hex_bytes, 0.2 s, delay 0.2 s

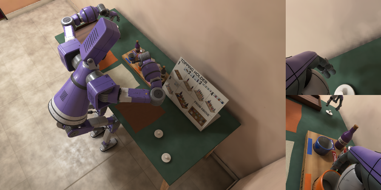R -26 1296 1064, 0 100 -1, -13 1 99, 50, tips 15 14 124, 24 79 125, 6 79 125, -10 42 56. L -265 1306 1551, 0 100 0, -58 0 -81, 75, tips 15 -1 125, 24 -91 125, 7 -92 125, -10 -40 66. Base. Camera 1367, -1 85 52, 100 1 0

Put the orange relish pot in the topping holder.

801803829800800800A04800800800800800800800800800800800800800800800800800800385800800800800800800800800800800800800800800800
